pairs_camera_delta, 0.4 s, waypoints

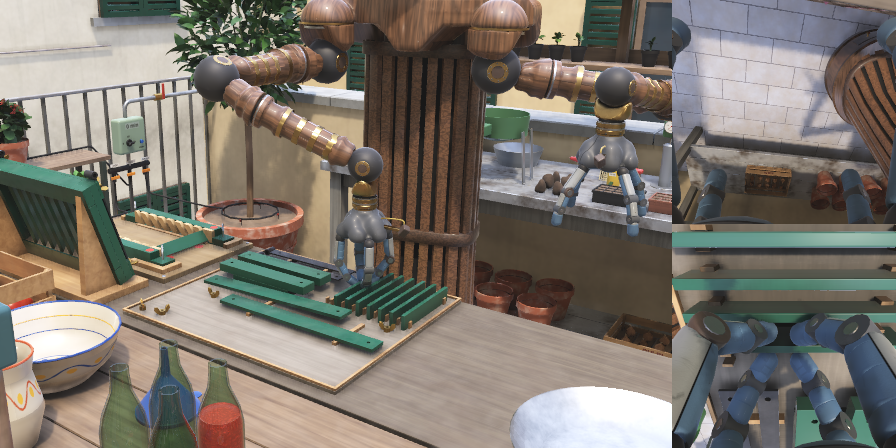R 66 133 1799, -1 95 30, -99 5 -16, 25, tips 0 -22 179, 21 1 178, 0 22 179, -22 0 179. L 588 -22 1657, -1 95 31, -95 9 -29, 195, tips 0 110 179, 110 0 179, 0 -110 179, -110 0 179. Base. Camera 728, 1 -95 -31

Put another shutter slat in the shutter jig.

R: position x=+0 y=+1 z=+0 rotation rx=+0.1 ry=+0.0 rz=+0.0 grip=-9 thumb thumb_x=+0 thumb_y=+5 thumb_z=+0 index index_x=-3 index_y=-1 index_z=+1 middle middle_x=+0 middle_y=-5 middle_z=+0 ring ring_x=+5 ring_y=+0 ring_z=+0 | L: position x=+0 y=+0 z=+0 | base forward=+0 left=+0 turn_left=+0.0
